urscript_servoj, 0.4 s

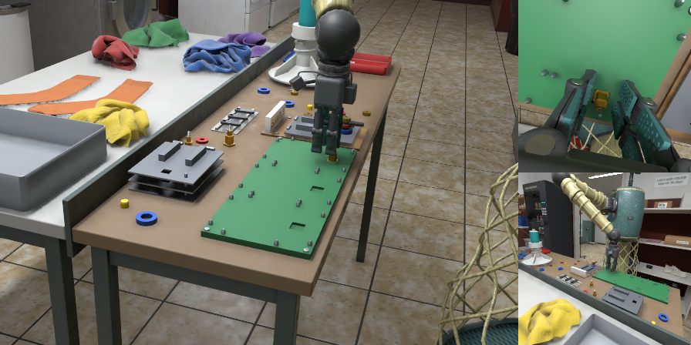R joints 105 41 38 122 -103 -49 116, 564 -200 49, -1 0 -100, -58 -81 1, 32. Torso joints 776. Camera 1073 864 515, -29 -86 -42, -95 30 5
servoj([1.8369, 0.7116, 0.6688, 2.1234, -1.7914, -0.8570, 2.0180])
rq_move(182)
set_torso([0.776])

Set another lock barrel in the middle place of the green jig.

servoj([1.9094, 0.7722, 0.6781, 2.0666, -1.6548, -0.8904, 1.9379])
set_torso([0.775])
